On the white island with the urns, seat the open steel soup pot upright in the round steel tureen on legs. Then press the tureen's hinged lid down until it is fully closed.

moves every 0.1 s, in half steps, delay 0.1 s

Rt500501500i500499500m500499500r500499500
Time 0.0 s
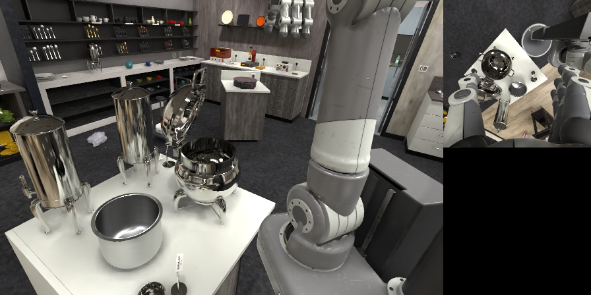C528 R541501440500600500520500402152t500408676i530590678m500590678r470590678e555487359

R490508498500496500500t500509500i500491500m500491500r500491500
R476522493500488498500t500512500i500488500m500488500r500488500
R458536488500478496500t500511499i500489499m500489499r500489499
R445546486500470496500t500501500i500501500m500501500r500501500
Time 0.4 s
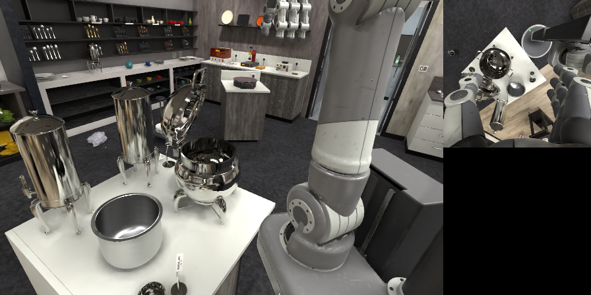C528 R538505439501600500527500404139t500417677i530580679m500580679r470580679e556487358

R439552483500466496500t500509502i500497501m500497501r500497501
R437552483500464496500t500501500i500498500m500498500r500498500
R439552483500464496500t500502499
R439552483502464496500t500503500i500499500m500499500r500499500
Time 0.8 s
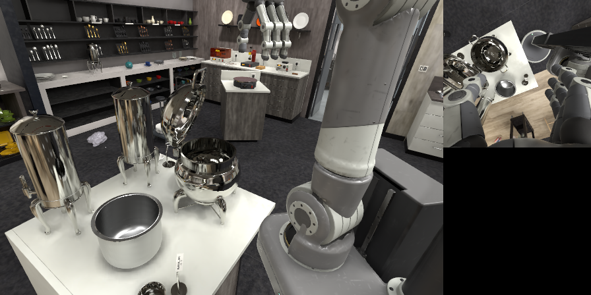C528 R524516436504600501551498414130t500422677i530576679m500576679r470576679e557487352

R441550483502462496500t500516502i500493501m500493501r500493501
R443548484500462496500t500502500i500499500m500499500r500499500
R445546486500464496500t500507501i500495501m500495501r500495501
R445548486500464496500t500492498i500504499m500504499r500504499
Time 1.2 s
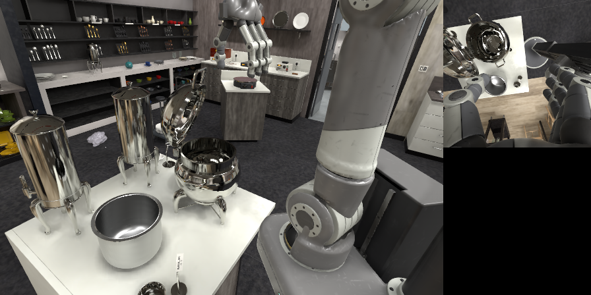C528 R511527432508600503574496432120t500429678i530573679m500573679r470573679e557487350

R447546486500462496500t500493498
R447544484500462496500
R449544486500464496500
R449546486500464496500
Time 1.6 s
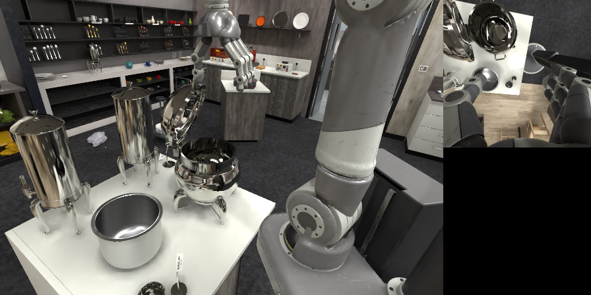C528 R499538429510599506590493456130t500423676i530576678m500576678r470576678e556487351

R449544486500464496500
R449544486500464496500
R447544486500462496500
R449546486500462496500
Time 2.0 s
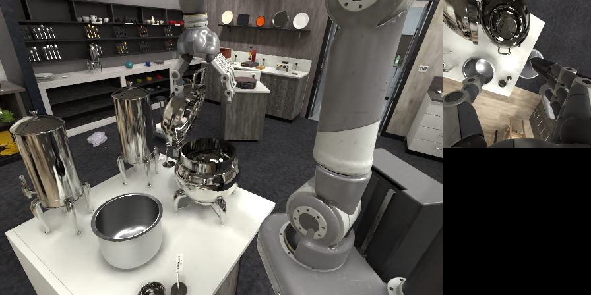C528 R488548426512599509598489483130t500422676i530576678m500576678r470576678e553487353

R449546486500464496500
R449546486502464498500
R447546484502464498500
R447546484500464496500
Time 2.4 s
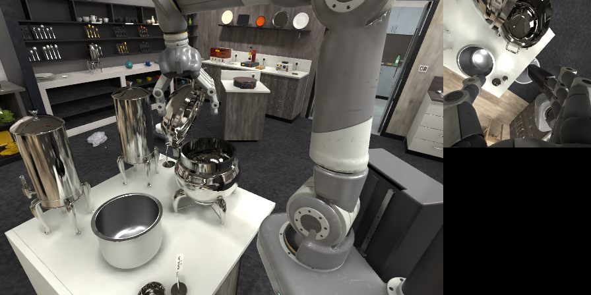C528 R476559423512598513598486512130t500422676i530576678m500576678r470576678e548487355

R447550486500462496500
R447554486500462496500
R447554484500464496500
R449556486500464496500
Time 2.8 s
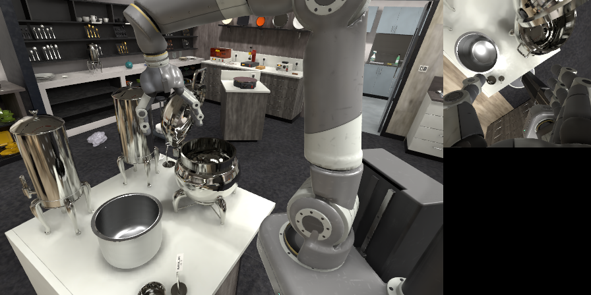C528 R464570419512598517590482539130t500422676i530576678m500576678r470576678e542489359

R447562486500464496500
R447566486500464496500
R447570486500462498500e467514525
R449572486500462498500
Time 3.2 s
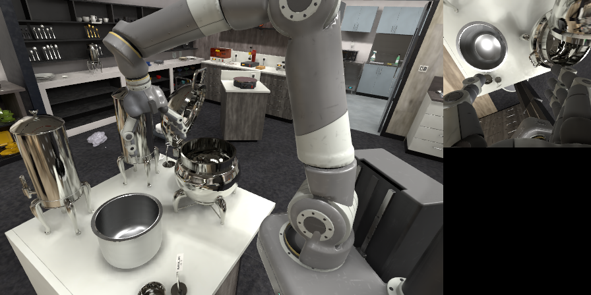C528 R452584416511597520574479563130t500422676i530576678m500576678r470576678e533491363

R451574486502464496500
R451580486502464496500
R451586486500462498500
R454590488500462498500
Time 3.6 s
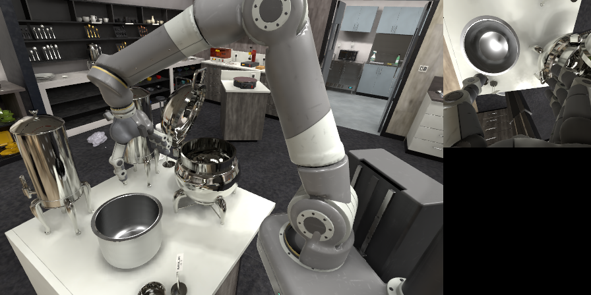C528 R441602413509597523552476582130t500422676i530576678m500576678r470576678e523496369

R456592488500464496500
R456596488500464496500e449536530
R462594490500466498500e453536530
R470588493500468498500e457536524
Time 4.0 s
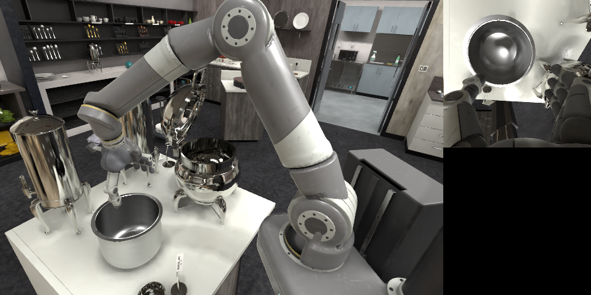C528 R432620410506597525530475592130t500422676i530576678m500576678r470576678e511503375

R478570495500474498500
R484550495500484500500
R492528498500490502500
R498510500
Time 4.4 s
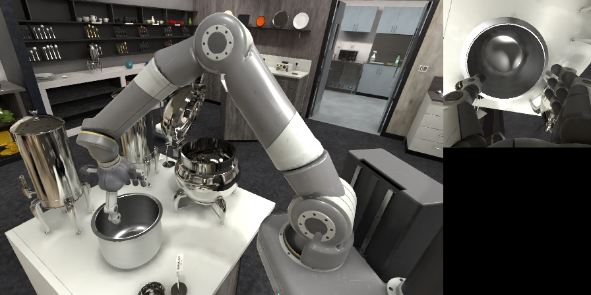C528 R426637409503597525510475596130t500422676i530576678m500576678r470576678e502510379

hold
hold
R500504500
R500520500
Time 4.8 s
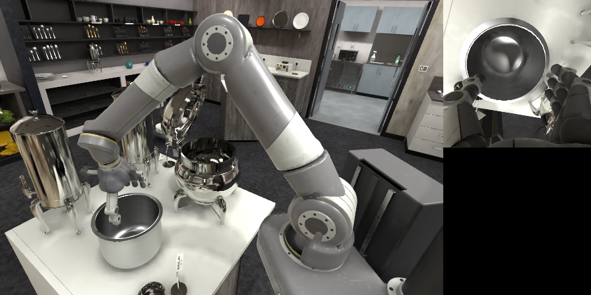C528 R426637409502597525509475596130t500422676i530576678m500576678r470576678e502511379

R502542502
R500562502502502500500
R498572502
R500574502e465538515
